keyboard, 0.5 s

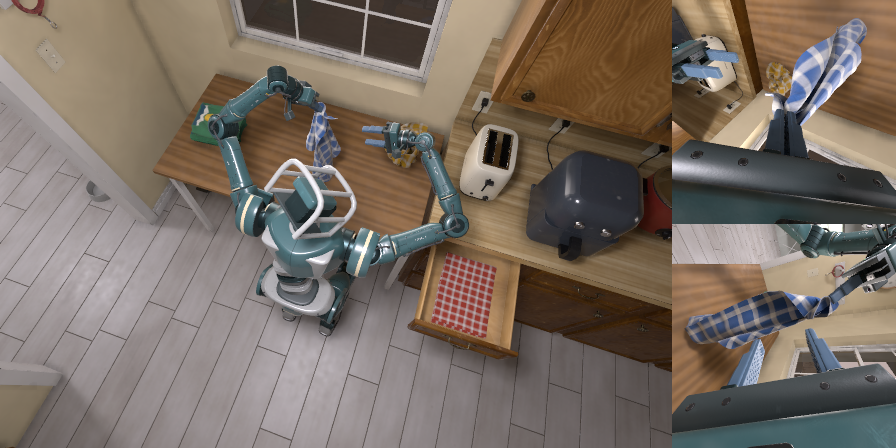R 134 1044 837, -91 27 32, -25 -96 9, 56. L -43 972 895, 56 80 20, -76 40 51, 3. Base. Camera 2278, 2 91 42, 100 -2 0

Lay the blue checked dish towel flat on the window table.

R> a1 r2 w1 L> z3
